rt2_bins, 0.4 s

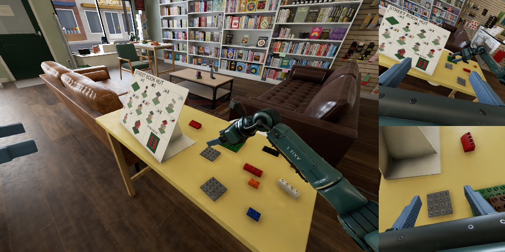R 602 -94 82, 47 56 -68, 77 -63 1, 81. L 325 306 288, 78 -60 -18, -59 -80 13, 110. Base. Camera 118 2 453, 84 2 -55, 3 -100 0

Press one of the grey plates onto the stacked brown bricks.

0 119 140 109 128 128 128 66 128 128 128 128 128 128 0 128 128 128
